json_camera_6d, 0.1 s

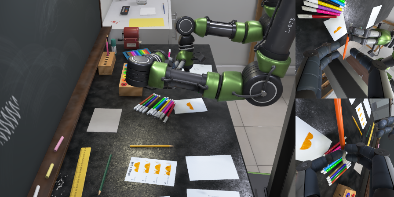R 118 -48 1253, -26 92 -31, -49 -40 -78, 4, tips 0 -13 129, 12 8 131, -12 8 131. L 92 -71 1160, 48 33 81, 16 -94 29, 22, tips 0 20 145, 12 -19 147, -12 -19 147. Base. Camera 734, -2 -84 -54
{"right": {"position": [0.118, -0.048, 1.253], "rotation": [0.834, 0.053, -0.549, -0.487, -0.397, -0.778], "gripper": 0.004, "thumb": [0.000, -0.013, 0.129], "index": [0.012, 0.008, 0.131], "middle": [-0.012, 0.008, 0.131]}, "left": {"position": [0.092, -0.071, 1.160], "rotation": [-0.864, 0.009, 0.504, 0.161, -0.942, 0.294], "gripper": 0.022, "thumb": [0.000, 0.020, 0.145], "index": [0.012, -0.019, 0.147], "middle": [-0.012, -0.019, 0.147]}, "base": [0.000, 0.000, 0.000]}

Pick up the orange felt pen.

{"right": {"position": [0.117, -0.050, 1.253], "rotation": [0.815, 0.037, -0.579, -0.510, -0.431, -0.744], "gripper": 0.000, "thumb": [0.000, -0.010, 0.127], "index": [0.012, 0.006, 0.129], "middle": [-0.012, 0.006, 0.130]}, "left": {"position": [0.141, -0.075, 1.175], "rotation": [-0.824, -0.025, 0.565, 0.227, -0.930, 0.290], "gripper": 0.022, "thumb": [0.000, 0.021, 0.145], "index": [0.012, -0.019, 0.147], "middle": [-0.012, -0.019, 0.147]}, "base": [0.000, 0.000, 0.000]}
